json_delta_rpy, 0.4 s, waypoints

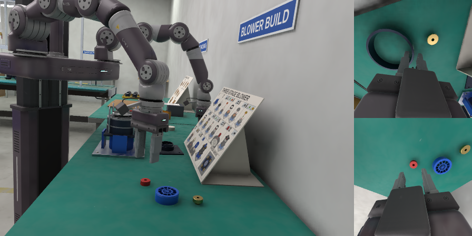R 582 -180 85, 0 -1 -100, 99 -13 0, 45. L 461 433 31, 0 0 -100, 20 -98 1, 22. Base. Camera 989 -755 326, -48 86 -18, 86 50 9

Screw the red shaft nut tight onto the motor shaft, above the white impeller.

{"right": {"position": {"x": 0.1, "y": 0.3, "z": 0.0}, "rotation": {"roll": 0.0, "pitch": -0.1, "yaw": -0.1}}, "left": {"position": {"x": 0.1, "y": 0.0, "z": 0.2}, "rotation": {"roll": 0.5, "pitch": 0.2, "yaw": 0.3}, "grip": 0.00}, "base": {"forward": 0.0, "left": 0.4, "turn_left": -0.1}}
